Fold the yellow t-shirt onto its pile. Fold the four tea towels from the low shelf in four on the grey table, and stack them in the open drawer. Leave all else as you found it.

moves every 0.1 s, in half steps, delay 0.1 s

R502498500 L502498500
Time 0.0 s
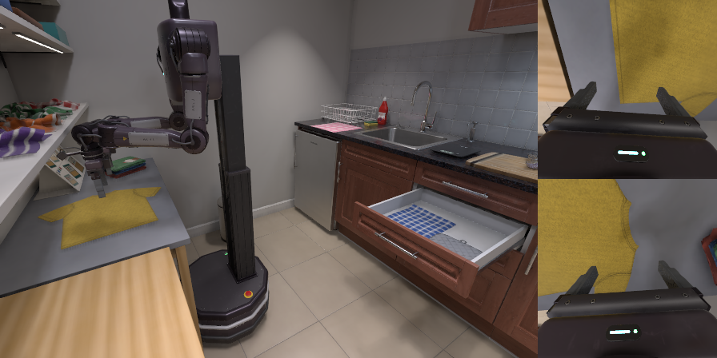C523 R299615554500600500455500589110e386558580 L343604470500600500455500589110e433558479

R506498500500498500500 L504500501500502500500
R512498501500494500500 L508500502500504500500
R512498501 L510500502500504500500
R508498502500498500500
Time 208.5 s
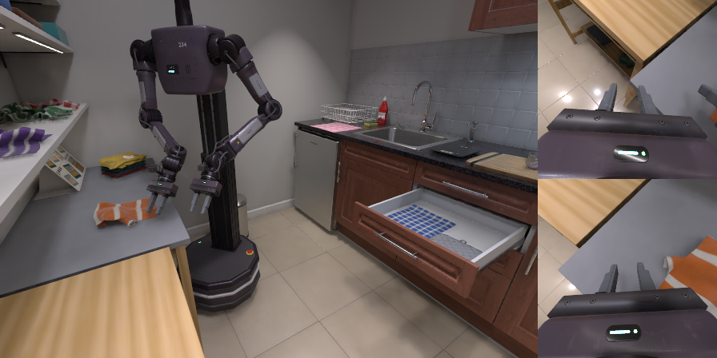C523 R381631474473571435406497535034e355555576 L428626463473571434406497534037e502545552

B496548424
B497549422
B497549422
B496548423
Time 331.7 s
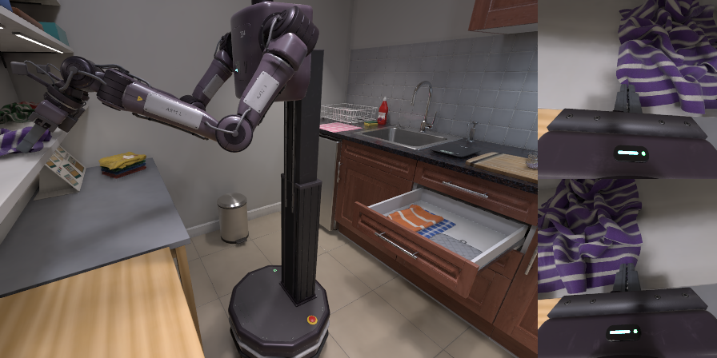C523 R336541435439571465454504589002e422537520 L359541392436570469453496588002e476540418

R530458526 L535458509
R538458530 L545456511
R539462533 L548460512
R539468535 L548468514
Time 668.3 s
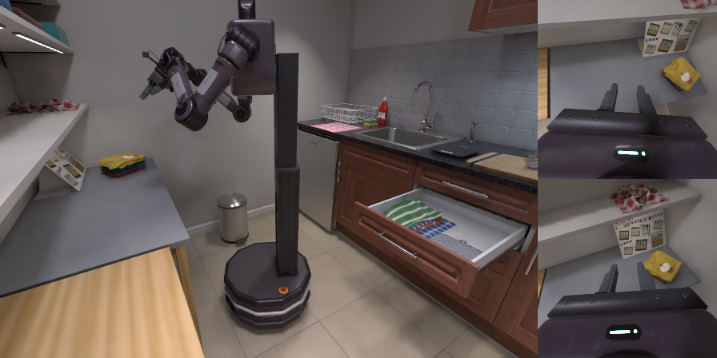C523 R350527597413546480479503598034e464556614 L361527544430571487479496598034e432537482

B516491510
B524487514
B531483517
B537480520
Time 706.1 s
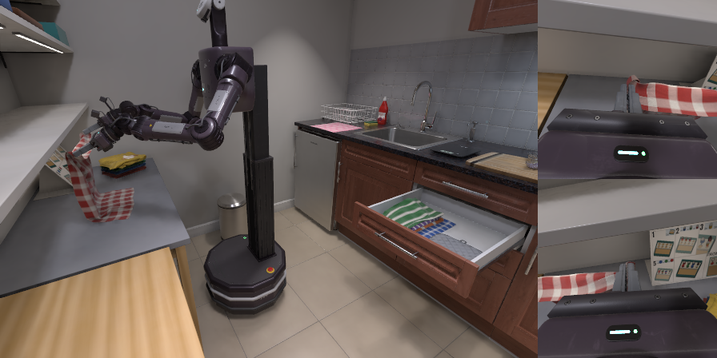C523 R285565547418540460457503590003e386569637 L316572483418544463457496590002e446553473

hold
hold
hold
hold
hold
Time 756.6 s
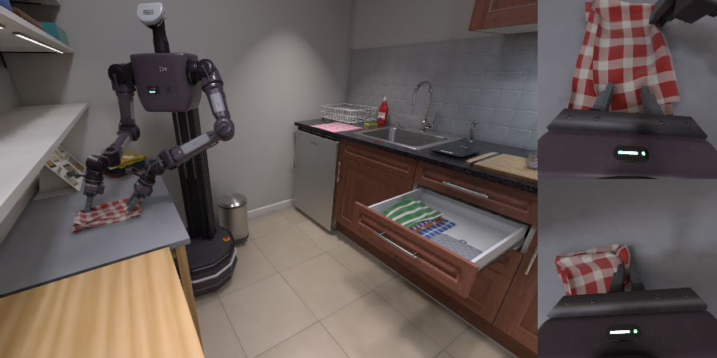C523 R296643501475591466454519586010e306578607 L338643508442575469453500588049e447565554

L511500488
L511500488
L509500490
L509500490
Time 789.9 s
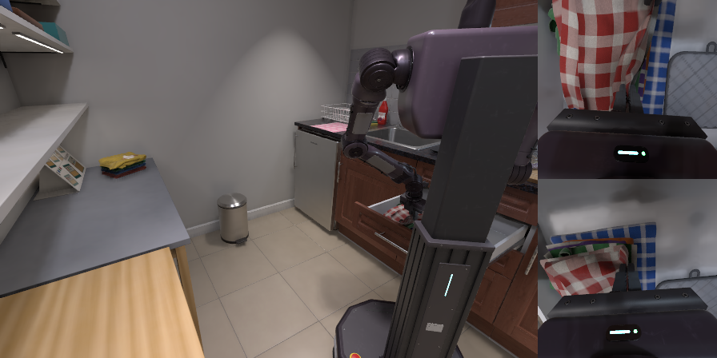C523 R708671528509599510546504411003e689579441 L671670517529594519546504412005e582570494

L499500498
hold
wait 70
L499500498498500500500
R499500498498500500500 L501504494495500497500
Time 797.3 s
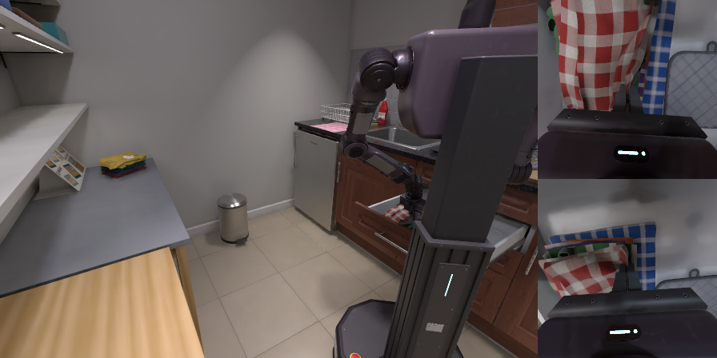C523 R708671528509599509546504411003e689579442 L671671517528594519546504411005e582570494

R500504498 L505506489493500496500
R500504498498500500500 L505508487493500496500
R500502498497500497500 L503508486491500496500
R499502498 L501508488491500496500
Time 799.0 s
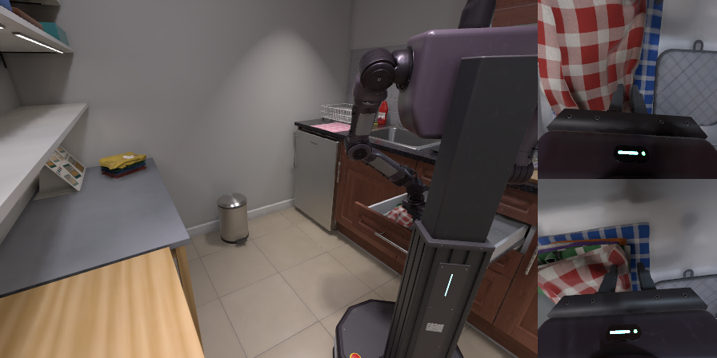C523 R709673525510599505546500411035e690579442 L674674511532594512546495411021e584571491

R501498494 L500500494
hold
hold
hold
hold
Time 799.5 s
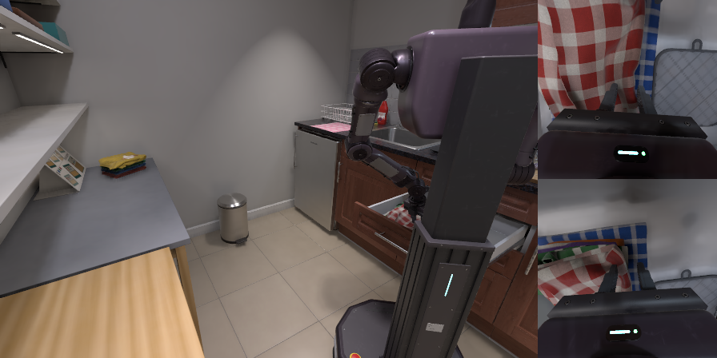C523 R710673524510599505546500411035e690579441 L675674510532594513546497411035e584571491

hold
R498498500
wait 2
R499490496502500500505 L501490496502500500506
R502480492504500501510 L502478492503500503510
R501468494504500501500 L502466492505500503500
R499458496506500501514 L501456494507500504514
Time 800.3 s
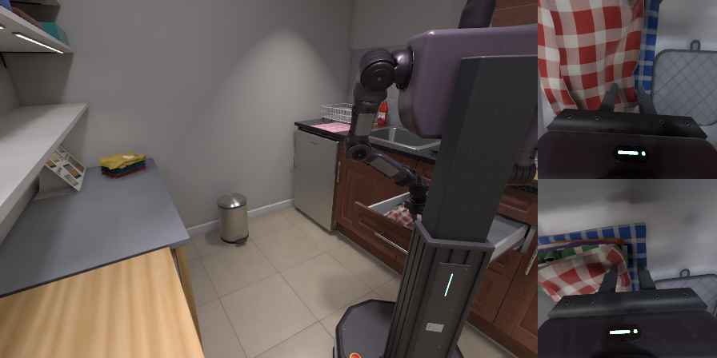C523 R710671523510599507546501411035e690579439 L675672509531594514546498411035e583571491

R500454498505500503500 L501452496509500504500
R498454500505500503503 L499452498509500504503e488494514
R498454501508500502500 L498452500509500504500
R498454501507500504500 L498452501509500504500
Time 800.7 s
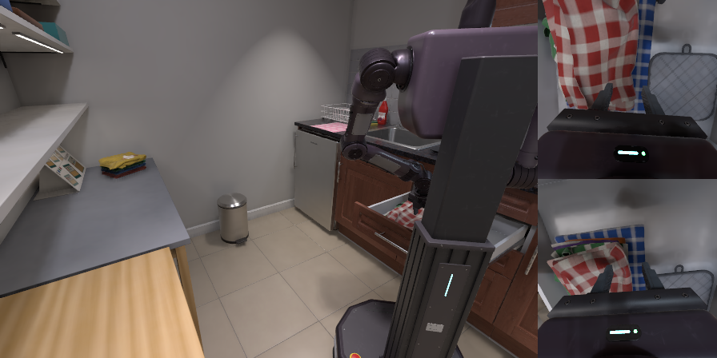C523 R710661523508599511546506411052e688579433 L676662508528594520546505411052e580570492

R498452501507500504500 L498450500509500504500
R497452503507500504505 L498450501507500504505
R495454505507500504500 L497452503507500504500
R494454507507500504500 L497454503509500504500
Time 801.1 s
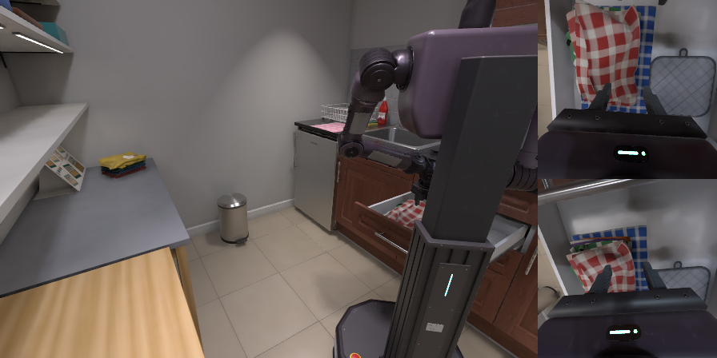C523 R710651524505598517546513412057e685578429 L675651509525593526546513412057e577570494

R494458507507500504500 L497454503509500504500
R496462507507500504503 L497458503507500504503
R497470505506500501500 L497468503
R497478503504500501500 L498478501504500501500
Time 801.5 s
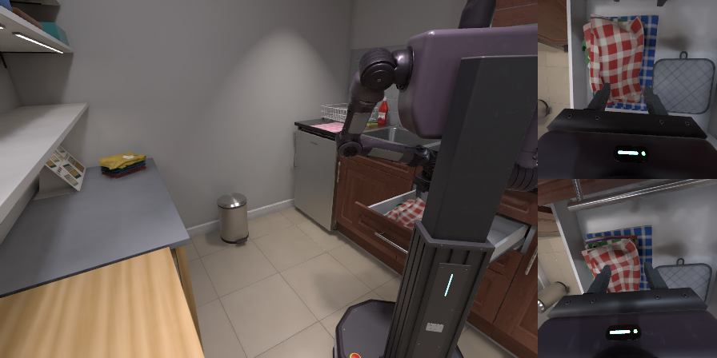C523 R709641526502597522545519413060e681577428 L675641510522592532545519413060e576569495

R498488501
hold
hold
hold
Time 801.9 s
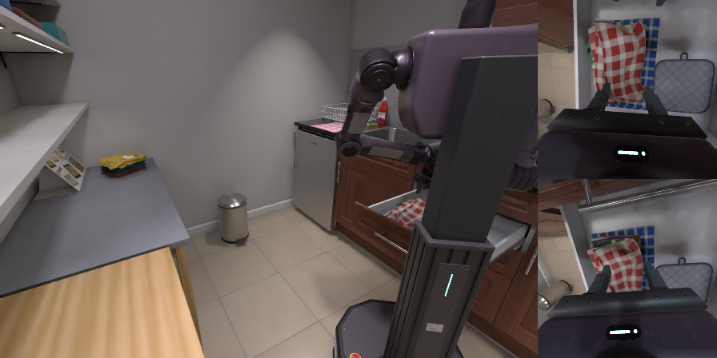C523 R708639526501597524545521413060e680577427 L675638510521592533545521413060e576569495

R497504503500500500480 L494506500498500501480
R496512509498500500460 L487516501495500503460
R494520515496500499500 L479530501495498503500
R493526521496500499460 L475538502493498504460
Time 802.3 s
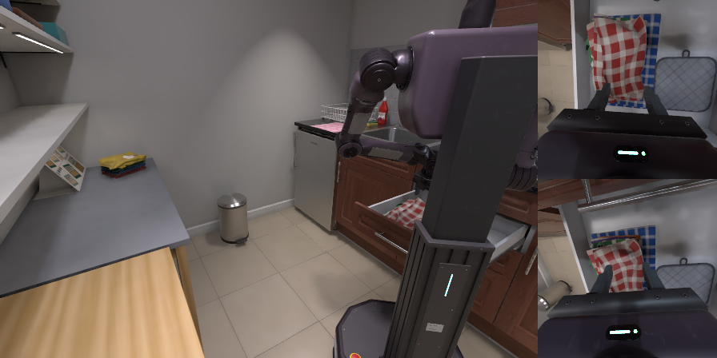C523 R708641528501597523545520413046e681578429 L673641510520593531545520413053e576570494

R492530523496500501461 L474540504492498506460e499502496
R491530520496500501500 L476540504493498504468
R491530520494500499500 L478542505493500504500
R491530520494500499500 L478542505492500506500
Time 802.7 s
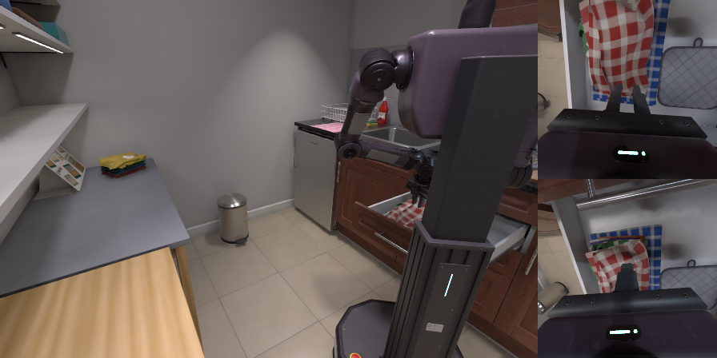C523 R706648533501598519545516412000e683578435 L668650512516595526546516412019e575570493

R491530518496498501500 L480540505492498506500
R491530518496498501500 L482542508492498506500
R489530518496500499500 L485542509491498504500
R489530518496500499500 L487540509491498504500
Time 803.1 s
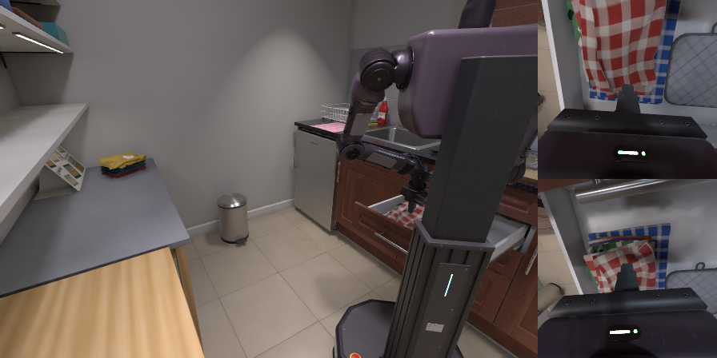C523 R704655538501599515546513412000e685578443 L663660513511597520546513412000e577571491

R491530518496500499500 L487542511493500502500
R489530518496500499500 L491542512496500501500
R490530516494500499500 L493540513496500499500
R490528514 L493536511497500497500
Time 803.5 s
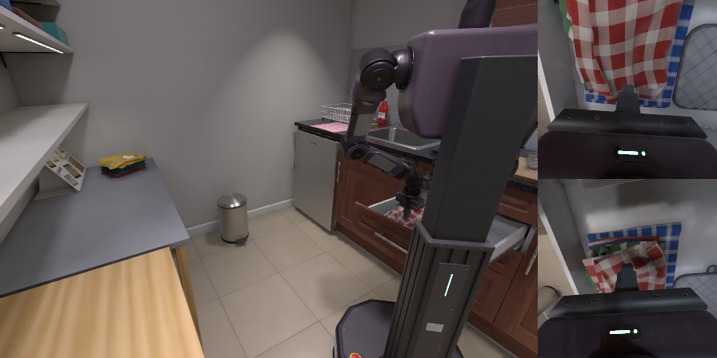C523 R702663542502599511546509412000e687578451 L661670516509598515546509412000e581571491

R494516507499500498500 L495520505
L498504501
hold
hold
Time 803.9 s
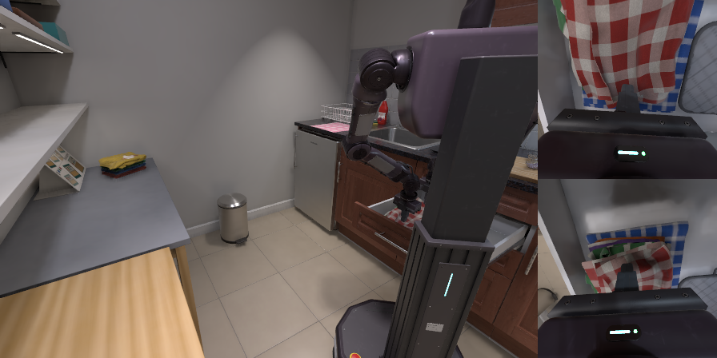C523 R701666544503599510546507411000e687577456 L661674518510599513546507411000e583571491

R500498502 L498500501
R497500503 L494502507498500500500
R495502505498500500500 L493502511
R494502507 L492502515499500498500
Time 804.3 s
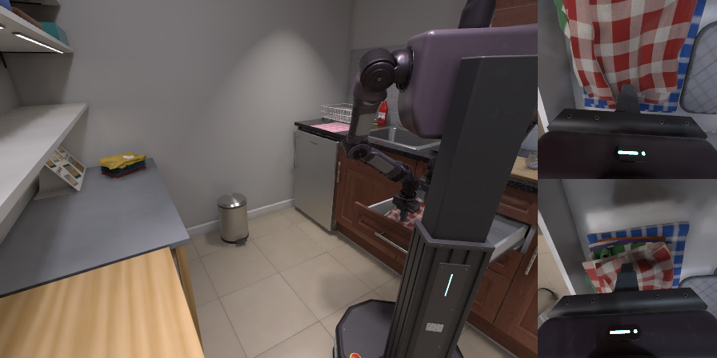C523 R701666544503600509546507411000e687577456 L660674519511599513546506411000e583571491

R496500507498500500500 L490502514
R494500507498500500500 L490502514498500500500
R494502507499500498500 L490502514496500499500
R496500507499500498500 L490500514
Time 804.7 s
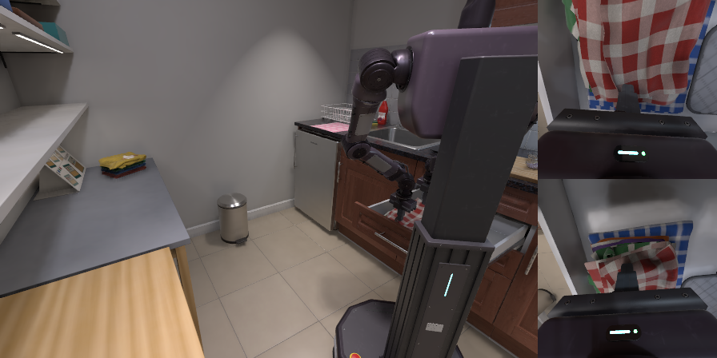C523 R700667546504600507546505411000e688576459 L658675522512599511546505411000e583570492

R496500507498500500500 L492500515
R494500507498500500500 L490500514498500500500
R494500507498500500500 L490500514
R494500507498500500500 L492500516499500498500
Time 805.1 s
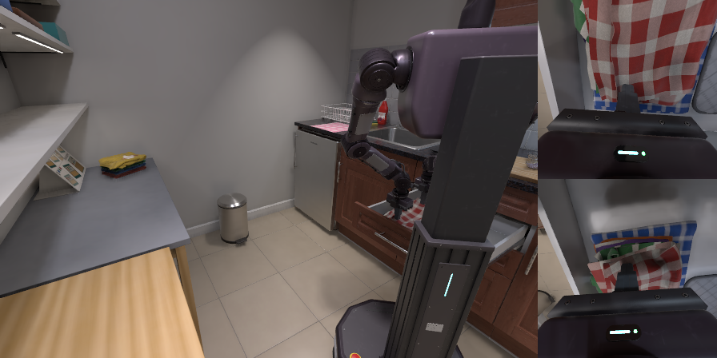C523 R699667548505600506546503411000e688575463 L656675526512599509546503411000e583570493

R494500507498500500500 L492498516
R494498507499500498500 L490498514498500500500
R495500505499500498500 L491500512
R495500505498500500500 L493498511498500500500
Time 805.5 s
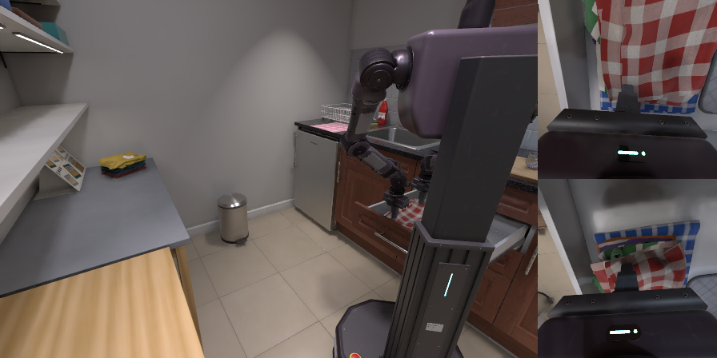C523 R698668550506600504546501411000e688573466 L654675529513599508546501411000e582569495

R497498503 L494498509
R498498501 L497498505
hold
hold
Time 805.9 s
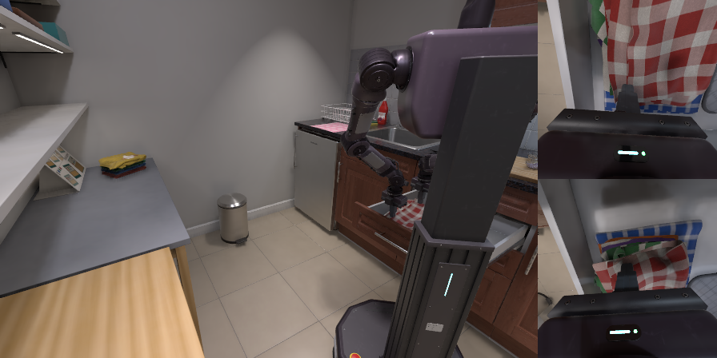C523 R697668551506600503546500411000e688572468 L653675531513599507546500411000e583569496

hold
R499490498500500500510 L498492500500500500510e500494508
R498480500 L498482501
R498472501 L497470503
R498466501500500500516 L497464503500500500516
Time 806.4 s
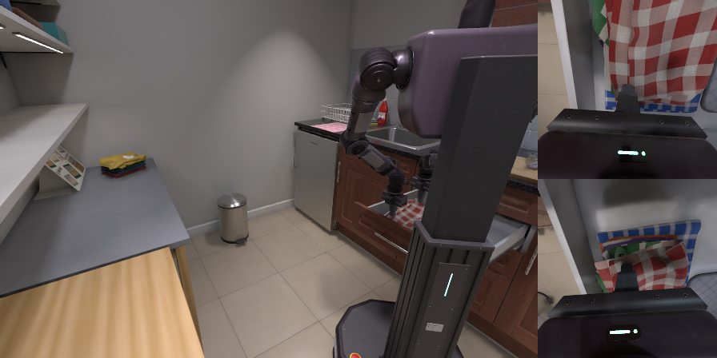C523 R697666551506600503546500411000e688573468 L653674532513599507546500411000e582568497

R497464503 L495462505500500498500
R496464507499500498511 L496462507499500496514
R494466509497500495500 L496462509498500491500
R494468509496500493510 L498462510499500487510
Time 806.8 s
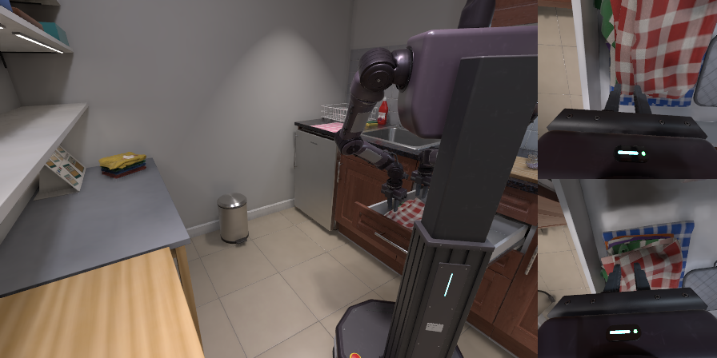C523 R697658553506600503546500411027e688573466 L653665533515599507546500411027e576567497

R491468512496500491500 L497464512500498485500
R488470514494500490510 L499464514498498485510
R484472515494500492500 L498464516498500485500
R482472516496500493509 L498464518500500484509
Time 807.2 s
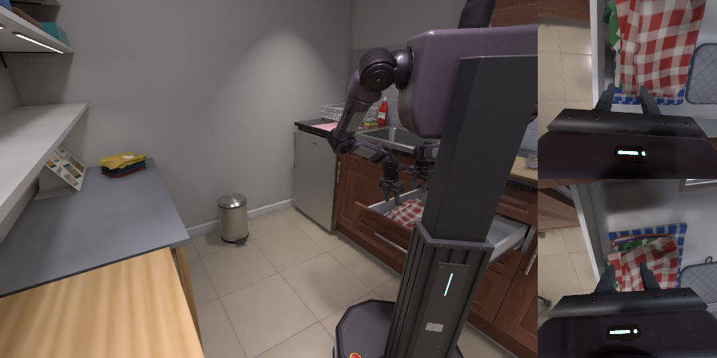C523 R694652556513599500546494411047e689572470 L652657536525597506546494412047e569567497

R481474518496498493500 L498468518500498485500
R481478518496498493504 L498470518499498487504
R484484513497500495500 L499476514499500489500
R490490508499500498500 L498486508500500492500
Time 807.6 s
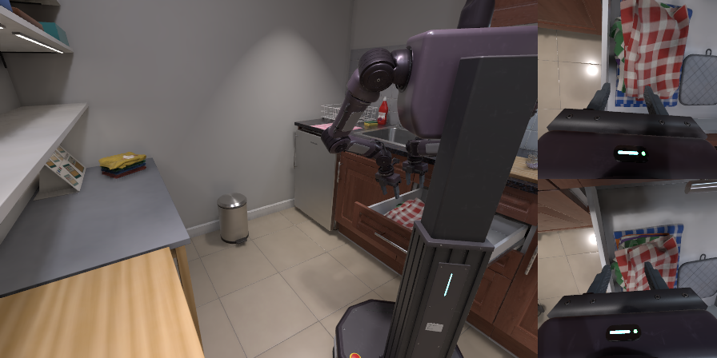C523 R690647560518598496546488412060e689568476 L652650540536593506546488412060e563565497

R495494503499500498500 L501492502
L500496498
R500496498
hold
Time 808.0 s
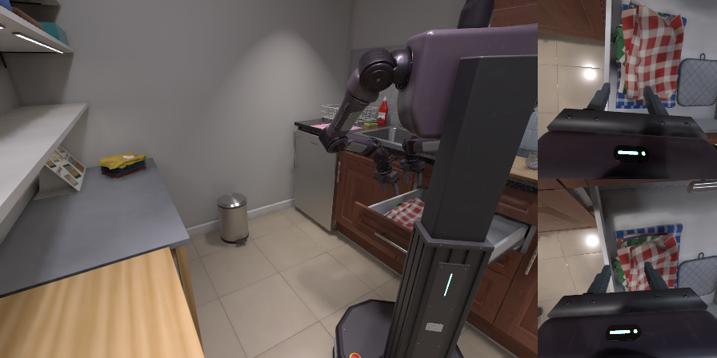C523 R689645561520598495546486412060e688567479 L651648542539592506546486412060e562565497

hold
hold
hold
R503498497
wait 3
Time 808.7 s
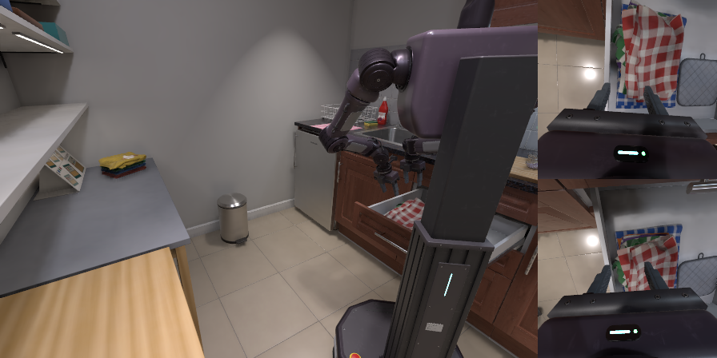C523 R689645561520598495546486412060e688567478 L651648542539592506546486412060e562565497

R499498498502498500500 L496498499500502500500
R497498495502494500500 L494498499
R496498493500492500500 L492496498500502500500
R494498492500488500500 L491496496500504500500
R492498492502486500500 L486496497502504500500
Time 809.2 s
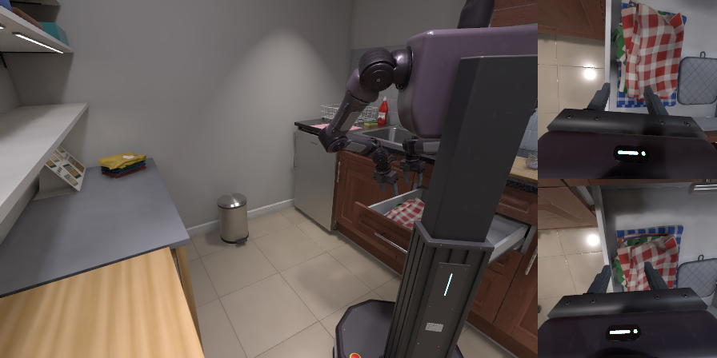C523 R688645561520598496549486414060e688568477 L650648542539592505545486412060e561565497

R492498492502484500500 L484494496502506500500
R490496491500482500500 L481494495501506502500
R488498491500478500500 L478492497501508502500
R486498488501474502500 L478492497502508500500
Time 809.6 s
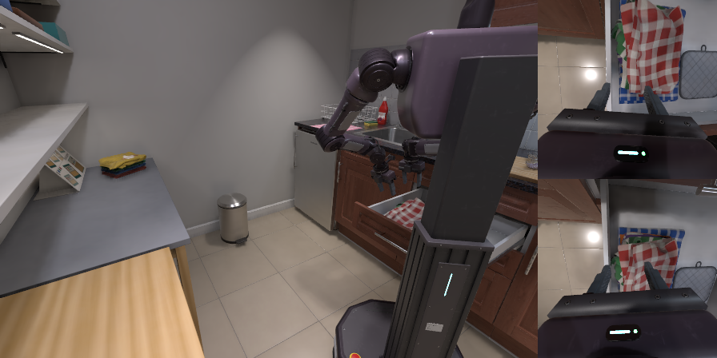C523 R686645559520598499559487421060e690570474 L647647541539592505541488410060e558564497

R485496488501474502500 L474492496502508500500
R485496488502472500500 L471492493500510500500e479486509
R483496485502468500500 L470490495502512500500
R481496485502466500500 L470490497501512502500
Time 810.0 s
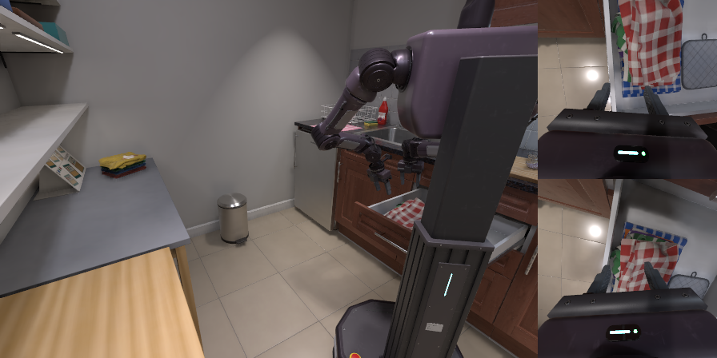C523 R683645557519598504575488435060e691572469 L641645540539592503535488407060e553562498

R481496485502466500500 L468490496501512502500
R479498484501466502500 L466490496502512500500
R479498486503466503497e512506478 L467490494502512500497
R479498484504464501500 L466490496502512500500
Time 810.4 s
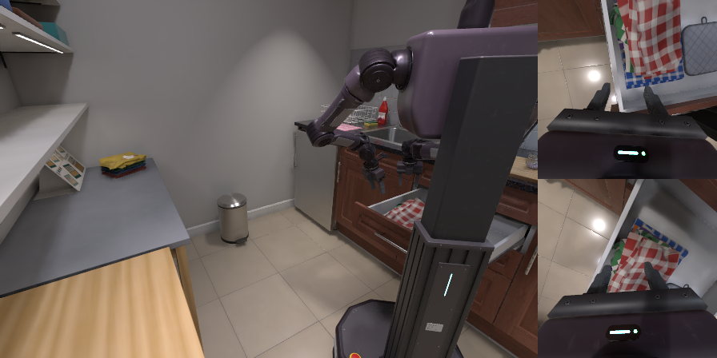C523 R678644554516598510590490457060e693575462 L634643540538593501526490404060e548559498

R481496485502464500500 L468488496502512500500
R481496485501466502500 L468488496501512502500
R479496484501466502500 L466490496503512503500
R479496484501466502500 L467490494504510501500
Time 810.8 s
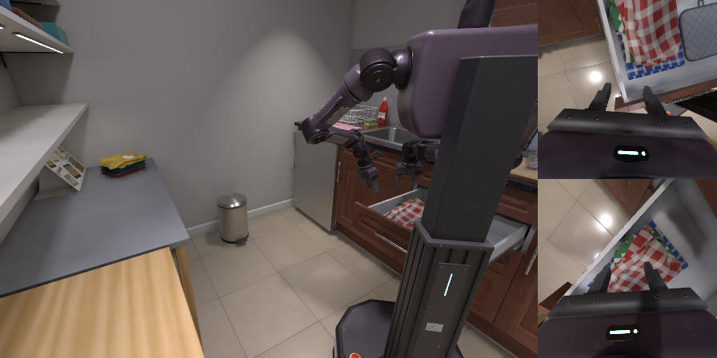C523 R674644551512598516598491482057e696576457 L626641539537593498517492402057e542556497

R479498484502466500500 L467490494502512500500
R479498484502464500500 L466490496501512502500
R479496484501464502500 L468490496501512502500
R480496482501466502500 L468490494502512500500
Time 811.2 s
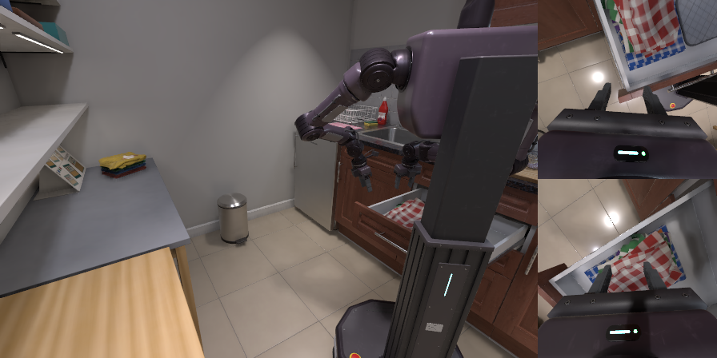C523 R668643548506598520599492510057e697577453 L618639538536593497508494400057e537552496

R479496484502466500500 L467490494502512500500
R480498482502466500500 L467490494502512500500
R479496484503464503500 L468490494501512502500
R479496484503464503500 L468490494501512502500
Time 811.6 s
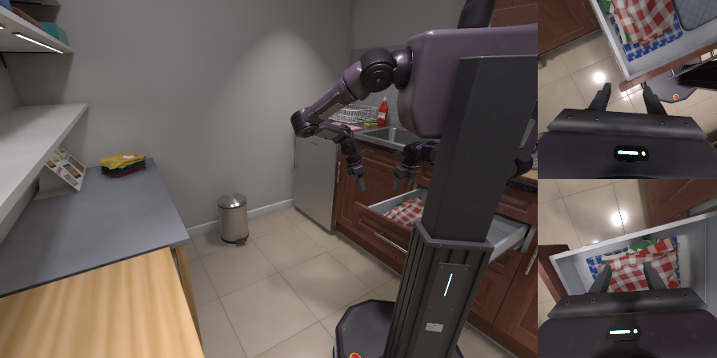C523 R664643545500598522593492536057e698578449 L611637537535594495498496400057e532549495

R480496482502466500500 L468490496502512500500
R480496482502466500500 L466490496502512500500
R478498482501466502500 L467490494501512502500
R480498482501466502500 L468490494503510503500
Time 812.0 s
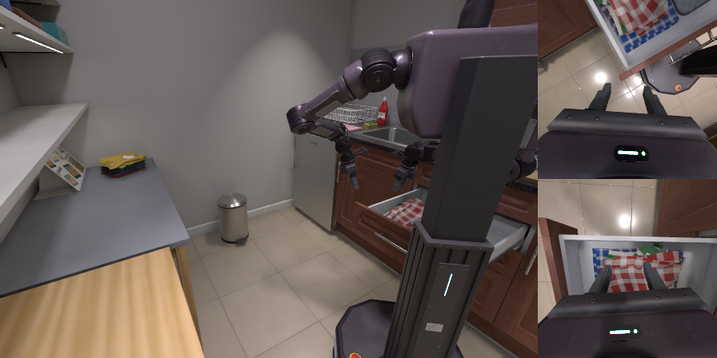C523 R659642541492597523580492560057e698578447 L603635537533594493489497401057e528545494

R480496482502464500500 L468490494504510501500
R479496484502466500500 L468490494502512500500
R479496484501468502497 L468490496501512502497
R483498485501470502497 L472490497501510502500
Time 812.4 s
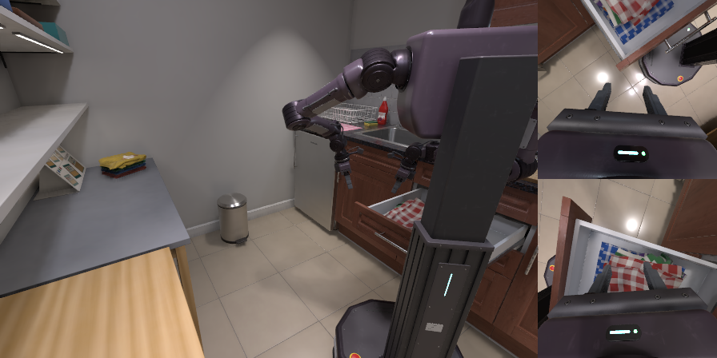C523 R654642538486597521561492579057e697578446 L595633535532595492480499402057e524541492

R485498486502472500500 L476490496502508500500
R487498486502476500497 L479492495502508500500
R489496487502480500500 L481494495500508500500
R490496489500484502500 L484494496500506500500
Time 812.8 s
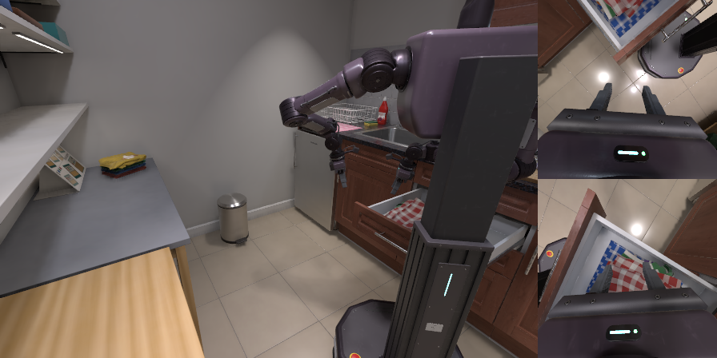C523 R650641535481596518543491590054e697578446 L589632535530595491474500404054e522538491

R492498492500486502500 L488494497502504500500
R493498494502488500500 L491496496501504502500
R497498495502492500500 L493496496
R501498496500496500500
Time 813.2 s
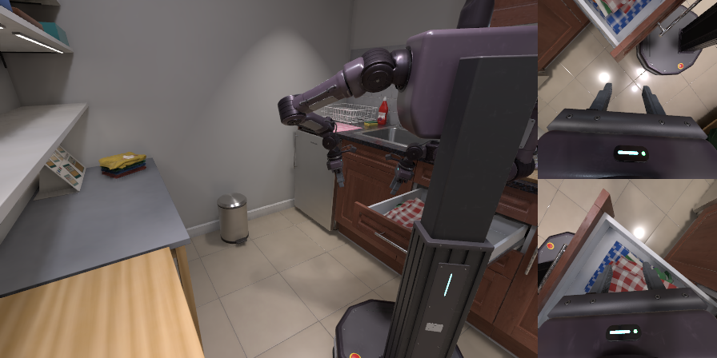C523 R648641533478596516532491594054e696578446 L586631535529595491470500405054e520536490

R501500496
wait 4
L502498499
hold
L502498499
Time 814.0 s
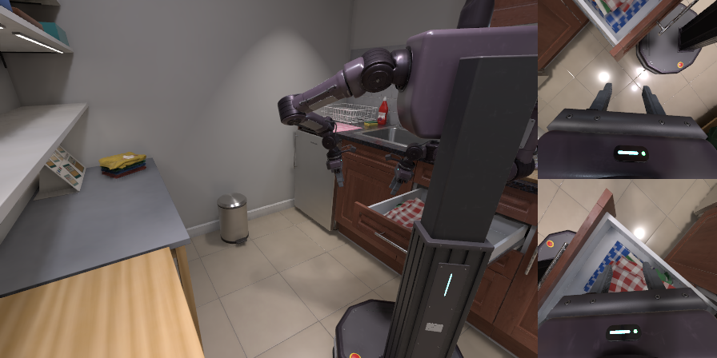C523 R648641533478596516531491595054e696578446 L586631535529595490469500405054e520536490

hold
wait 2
B502502494
B504506484
B507510472
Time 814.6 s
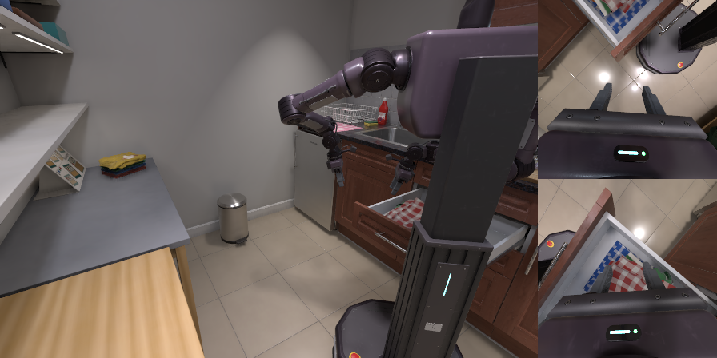C523 R648641533478596516532491594054e696578446 L587630536529595490468500405054e520536491

B511513462
B514516452
B516519444
B518521437
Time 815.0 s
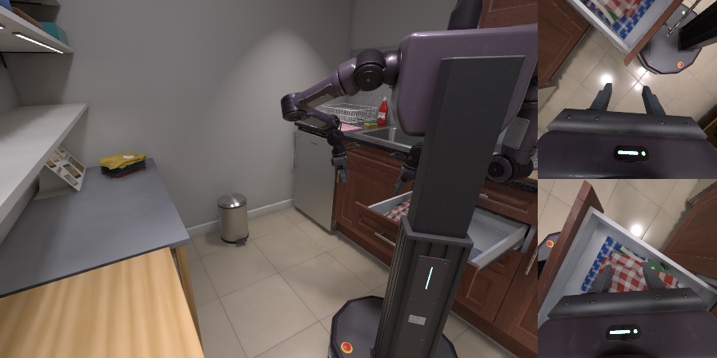C523 R656641537480596519544491590054e692578445 L596631547527595486456500410054e524536509

B520523432
B521524427
B522525425
B522525424
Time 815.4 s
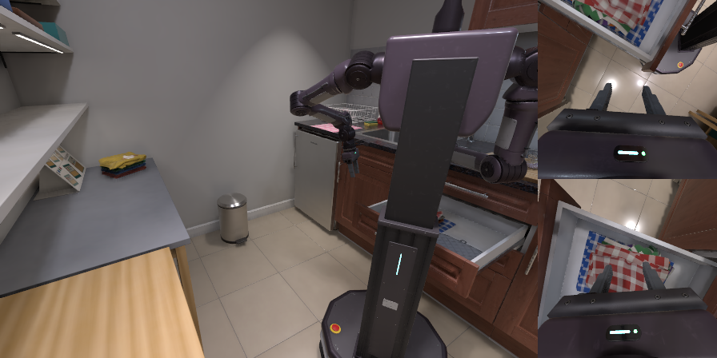C523 R670641540485596523562491578054e686578442 L613631563524595481438500422054e534536541

B522524426
L501498496 B521523428
B520522433
B517520439
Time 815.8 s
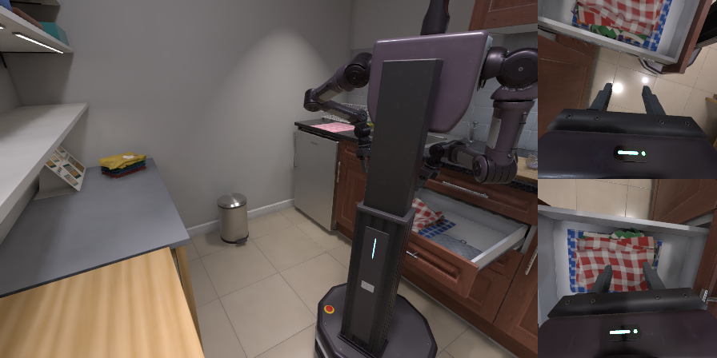C523 R686641540490596526578491562054e679578441 L636631576519595476422500438054e554536572

B515518447
B513515455
B510512465
B506508475
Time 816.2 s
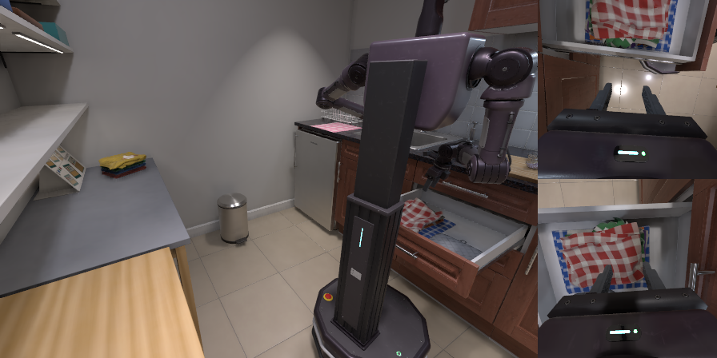C523 R696641538495596527587491549054e673578442 L653631581515595473413500451054e573536592

B503505486
hold
hold
hold
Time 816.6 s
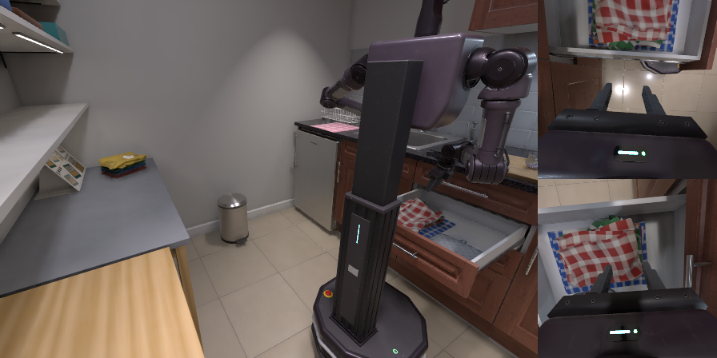C523 R699641538496596527589491546054e671578442 L656631582514595473411500454054e578536597

hold
hold
R504512499499500498500
R506528501499500496500 L499498498
